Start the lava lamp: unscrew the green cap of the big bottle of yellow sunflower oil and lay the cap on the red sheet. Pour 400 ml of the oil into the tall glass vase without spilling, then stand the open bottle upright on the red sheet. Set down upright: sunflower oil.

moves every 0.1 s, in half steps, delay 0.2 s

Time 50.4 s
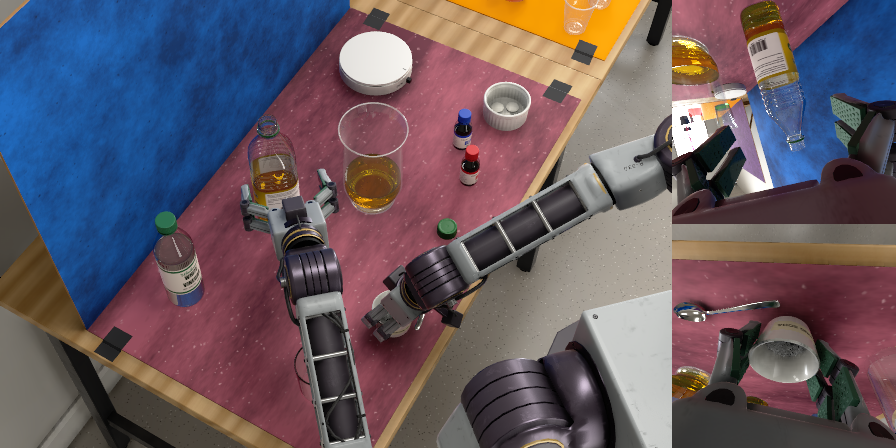C556 R516875460473593525432500427069e622784472 L473832492476534591403500475112e511849350

R479494503499462502500
R478496501499464502500
R481498500500466500500
R484498499500470500500
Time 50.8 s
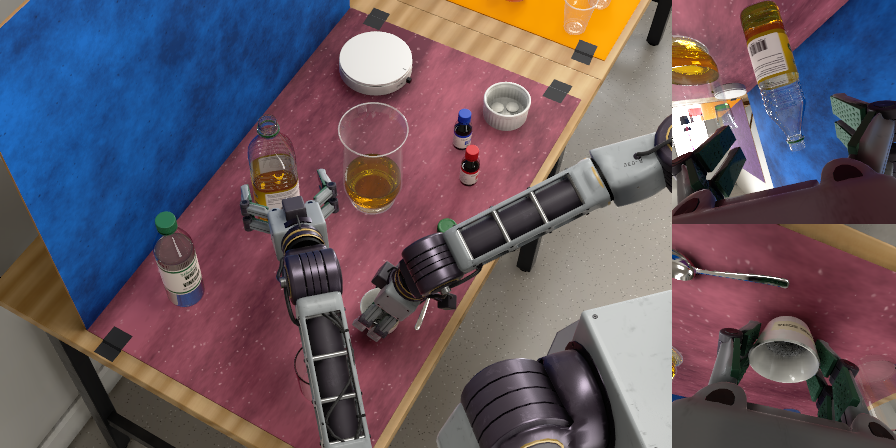C556 R511874461467593517454500411069e622784472 L473832492476535591403500475112e511849350

R488502500502478501500
R494506499501488503500
R499506497500494500500
R503502499500498500500
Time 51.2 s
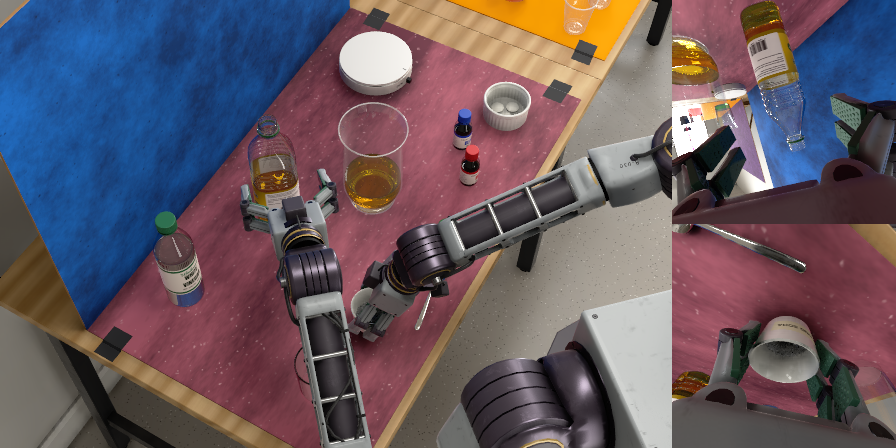C556 R508876461464593510472500404069e621786471 L473832492476535591403500475112e511849350

hold
R503498499
hold
hold
